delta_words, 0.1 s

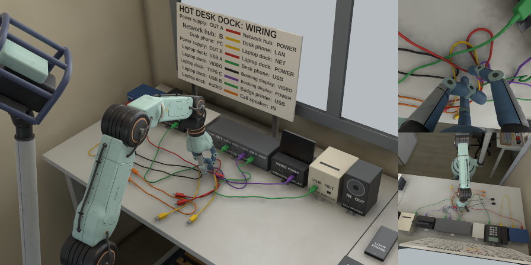R -57 1151 1398, 12 99 -7, 82 -14 -55, 24, tips 0 29 102, 13 8 146, -14 8 146. Base. Camera 1179, -4 58 81, 100 7 0

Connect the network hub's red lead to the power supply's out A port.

R down 3 tipaway 0 open 1t500500501i500500500m500500500
